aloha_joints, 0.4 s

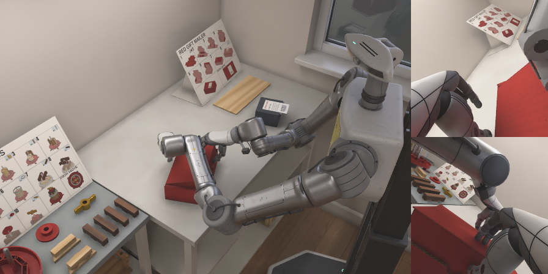R joints 23 19 -50 122 -13 -85 52, 569 -39 113, 32 6 -95, 94 13 32, 46, tips 14 22 134, 25 83 135, 6 86 135, -12 81 131. L joints 51 21 -51 81 51 -45 -1, 741 -52 75, 18 -19 -97, -52 82 -25, 27, tips 14 -20 134, 16 -78 136, 7 -47 80, -11 -44 71. Torso joints 763. Base. Camera 188 1140 1257, 24 -73 -64, -95 -32 1
[0.896, 0.373, -0.886, 1.416, 0.891, -0.786, -0.026, 0.26, 0.014, -0.020, 0.134, 0.016, -0.078, 0.136, 0.007, -0.047, 0.080, -0.011, -0.044, 0.071, 0.403, 0.324, -0.868, 2.135, -0.233, -1.478, 0.911, 0.44, 0.014, 0.022, 0.134, 0.025, 0.083, 0.135, 0.006, 0.086, 0.135, -0.012, 0.081, 0.131, 0.763, 0.000, 0.000, 0.000]

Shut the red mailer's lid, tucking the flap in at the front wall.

[0.895, 0.372, -0.886, 1.417, 0.889, -0.784, -0.025, 0.23, 0.014, -0.022, 0.134, 0.016, -0.079, 0.136, 0.007, -0.047, 0.079, -0.011, -0.044, 0.072, 0.507, 0.254, -0.764, 2.068, 0.104, -1.769, 0.841, 0.41, 0.014, 0.022, 0.134, 0.025, 0.081, 0.135, 0.006, 0.083, 0.135, -0.012, 0.083, 0.131, 0.763, 0.000, 0.000, 0.000]
